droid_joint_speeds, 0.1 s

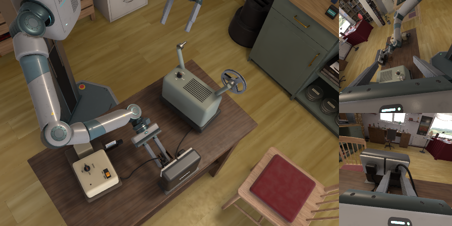R joints 49 54 -77 102 -7 -82 -77, 707 -486 123, 73 -56 -39, -61 -79 1, 35. L joints 75 26 -46 90 -71 86 -61, 614 -1 467, -15 -79 -60, -85 41 -33, 128. Torso joints 852. Camera 756 -965 1429, -6 49 -87, 97 24 7

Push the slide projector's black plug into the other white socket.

[0.06, -0.01, 0.03, -0.18, 0.12, 0.17, -0.08, 0.80, 0.00, -0.01, 0.00, -0.03, 0.00, 0.00, -0.01, 0.00, 0.000]
